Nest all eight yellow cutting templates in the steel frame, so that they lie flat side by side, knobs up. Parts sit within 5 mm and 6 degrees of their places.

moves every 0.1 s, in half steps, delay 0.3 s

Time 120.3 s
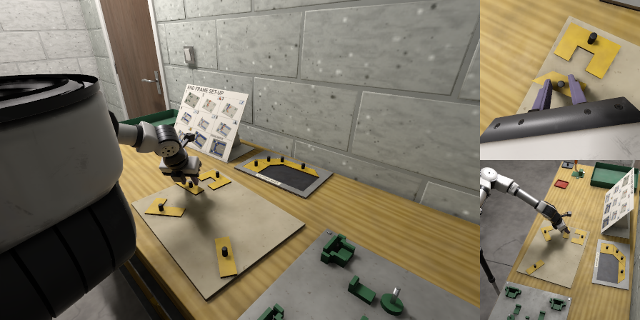C527 R455610426508586551599500485032e392522340

R500500500500500500468
hold
hold
hold
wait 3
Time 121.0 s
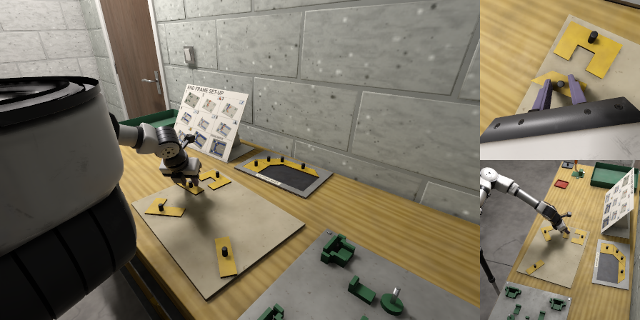C527 R455611426508586551599500485025e392522340

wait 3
R500482500
R505460501
R527438510
R552432518
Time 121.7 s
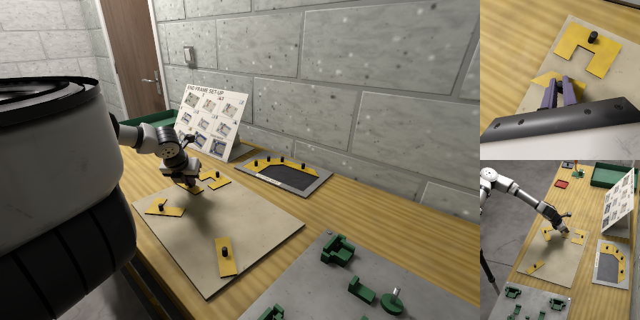C527 R455611426508586551599500485012e392522340

R582446529
R599466535
R610484537e575500572
R611494539
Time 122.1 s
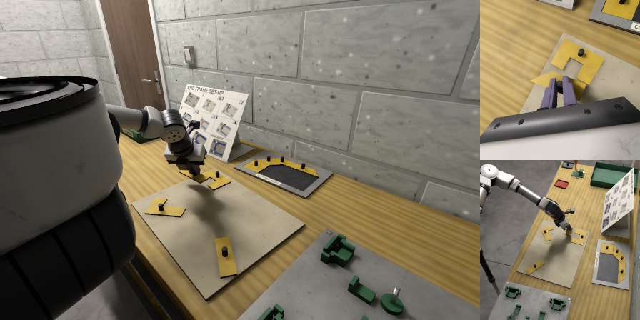C527 R462599428508586551599500485012e394516341

R613498538
R613500538
R610500537
R610498537502502499500
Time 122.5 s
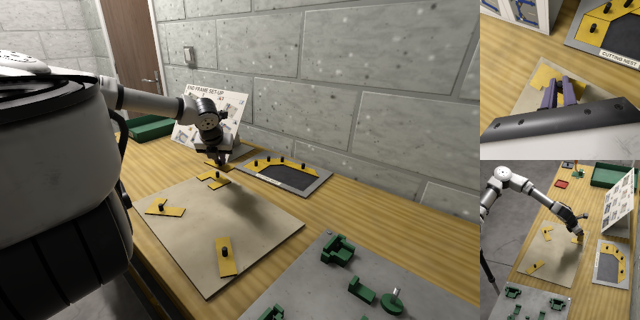C527 R480596435508586550599500485012e408515355

R610500537
R611498539
R610502537
R610506537
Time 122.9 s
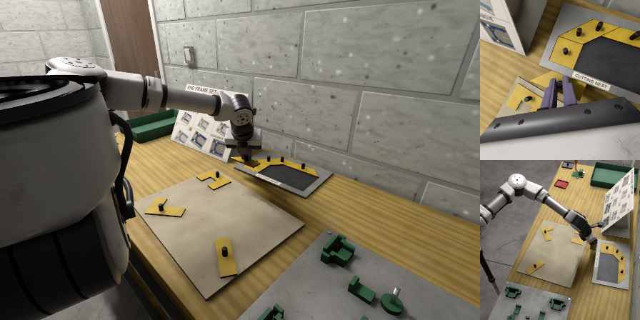C527 R505596444509586550599499484012e426519366

R606516535
R595528532
R570544524
R541554515
